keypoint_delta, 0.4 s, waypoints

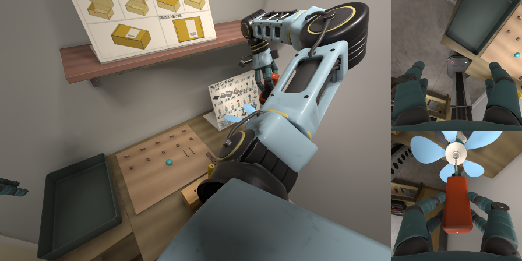R 293 304 560, 44 86 -26, 53 -1 85, 35, tips 19 -25 130, 19 26 131, -19 26 131, -19 -25 131. L -427 328 90, 0 100 0, 47 0 88, 112, tips 19 66 131, 19 -66 131, -19 -66 131, -19 66 131. Base. Head -62 45. Camera 1534, 0 71 71, 100 0 0

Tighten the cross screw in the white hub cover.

R501504499502504516487504491t500532484i500450467m500450466r500548467 L500500500 B500500500
